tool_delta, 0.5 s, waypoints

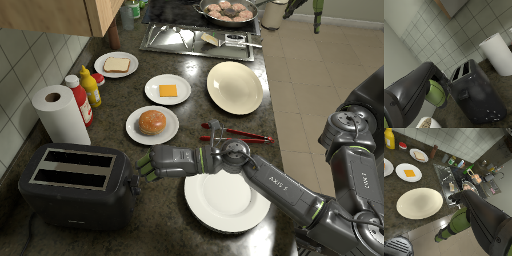R 385 396 817, 0 100 0, -65 0 76, 96, tips 15 -12 123, 21 106 124, 4 106 125, -13 107 122, -28 104 102. L -81 551 332, -67 74 -4, 74 67 7, 0, tips 21 -44 81, 18 -48 125, 6 -44 75, -10 -40 66, -22 -38 60. Camera 772, 5 76 65, 100 -7 0

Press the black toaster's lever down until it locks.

R501500500 L505513548500499500500t501500500i500500500m500500500r500500500l500500500
